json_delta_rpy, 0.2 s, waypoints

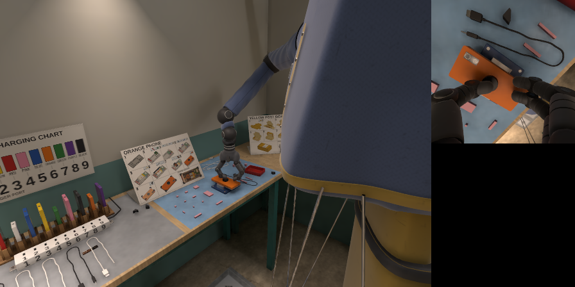R 457 -473 55, 1 0 -100, -100 -5 -1, 34, tips 0 -30 162, 15 26 160, -15 27 161. Base. Camera 155 648 676, 30 -89 -33, -95 -30 -5

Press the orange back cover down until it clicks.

{"arm": {"position": {"x": 0.6, "y": -0.4, "z": 3.6}, "rotation": {"roll": -0.1, "pitch": 0.4, "yaw": 0.0}, "thumb": {"thumb_x": 0.0, "thumb_y": 1.0, "thumb_z": -1.0}, "index": {"index_x": 0.0, "index_y": -0.7, "index_z": -0.1}, "middle": {"middle_x": 0.0, "middle_y": -0.7, "middle_z": -0.1}}, "base": {"forward": 0.1, "left": 0.0, "turn_left": 0.0}}
